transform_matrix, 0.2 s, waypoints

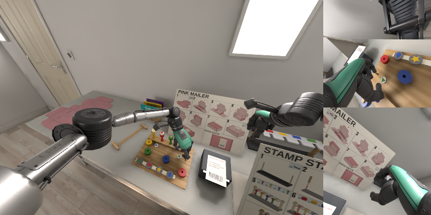R 487 -311 216, 1 1 -100, 95 -31 0, 35, tips 15 22 124, 24 72 125, 6 72 125, -10 40 66, -22 39 60. L 458 -28 44, 1 0 -100, 74 67 1, 20, tips 16 -22 106, 17 -71 108, 6 -44 75, -10 -40 66, -21 -39 59. Base. Head 9 31. Camera 120 13 570, 80 13 -58, 15 -99 -1
right matrix: 0.307 0.952 0.007 0.487 0.952 -0.307 0.011 -0.311 0.012 0.004 -1.000 0.216; gripper: 0.035; thumb: 0.015 0.022 0.124; index: 0.024 0.072 0.125; middle: 0.006 0.072 0.125; ring: -0.010 0.040 0.066; little: -0.022 0.039 0.060
left matrix: -0.670 0.743 0.007 0.458 0.743 0.670 0.002 -0.028 -0.004 0.007 -1.000 0.044; gripper: 0.020; thumb: 0.016 -0.022 0.106; index: 0.017 -0.071 0.108; middle: 0.006 -0.044 0.075; ring: -0.010 -0.040 0.066; little: -0.021 -0.039 0.059
base: 0.000 0.000 0.000
head: 0.150 0.550

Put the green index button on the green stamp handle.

right matrix: 0.307 0.952 0.007 0.487 0.952 -0.307 0.011 -0.311 0.012 0.003 -1.000 0.216; index: 0.024 0.072 0.126; little: -0.021 0.039 0.060
left matrix: -0.670 0.743 -0.001 0.458 0.743 0.670 0.001 -0.029 0.001 -0.001 -1.000 0.040; gripper: 0.019; thumb: 0.017 -0.023 0.106; middle: 0.006 -0.044 0.074; ring: -0.010 -0.040 0.065
head: 0.148 0.550
